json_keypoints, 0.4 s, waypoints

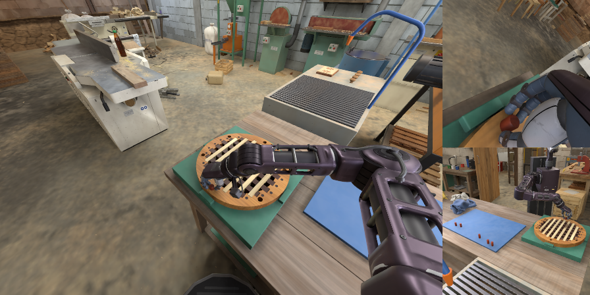R 415 36 77, 2 5 -100, 35 93 5, 18, tips 12 24 104, 21 55 106, 4 54 105, -8 36 47, -19 35 44. Base. Camera 133 0 537, 71 1 -70, 2 -100 0
{"arm": {"points": [411.7, 29.9, 196.8, 407.9, 18.2, 75.9, 421.2, 53.3, 78.0], "thumb": [11.9, 24.2, 104.1], "index": [20.8, 55.2, 105.7], "middle": [4.2, 53.6, 105.0], "ring": [-8.1, 35.7, 47.4], "little": [-18.6, 35.0, 43.6]}, "base": [0.0, 0.0, 0.000]}

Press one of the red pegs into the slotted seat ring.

{"arm": {"points": [412.3, 29.9, 205.0, 407.1, 15.0, 83.9, 422.9, 56.6, 86.3], "thumb": [12.4, 19.7, 104.1], "index": [19.9, 56.8, 104.7], "middle": [4.7, 56.8, 105.0], "ring": [-8.1, 34.4, 53.1], "little": [-17.8, 33.1, 48.7]}, "base": [-0.2, -0.1, 0.000]}
